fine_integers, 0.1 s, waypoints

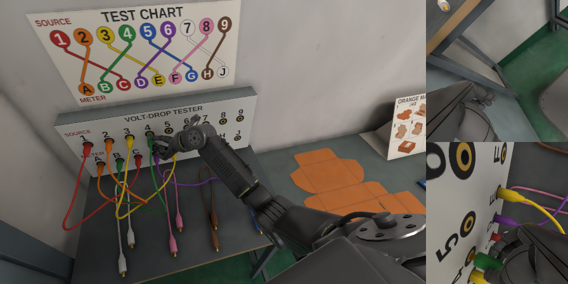R 626 -50 1081, 67 74 7, 1 8 -100, 14, tips 13 27 104, 21 53 105, 5 53 104, -9 36 47, -18 35 43. L 123 223 793, -34 6 -94, -94 4 34, 81, tips 13 10 103, 18 -89 104, 3 -90 105, -11 -90 102, -24 -88 86. Base. Head -26 47. Camera 122 -34 1573, 61 -30 -73, -43 -90 0
62640,-5007,108068,-14119,5805,-5485,1375,1309,2672,10406,2054,5328,10501,533,5286,10406,-893,3620,4734,-1842,3517,4296,12278,22293,79252,20015,-21069,-4202,8060,1277,1036,10331,1774,-8922,10419,340,-8964,10527,-1054,-9011,10210,-2370,-8800,8566,0,0,0,-4488,8200

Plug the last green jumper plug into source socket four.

63574,-5200,108136,-14109,5825,-5500,122,1909,6172,8506,1754,3528,9801,433,3586,9506,-862,3598,4714,-1786,3437,4272,12337,22274,79246,20009,-21064,-4218,8060,1283,1036,10331,1776,-8922,10419,341,-8963,10528,-1056,-9013,10209,-2371,-8802,8565,25,-6,-6,-4411,8144
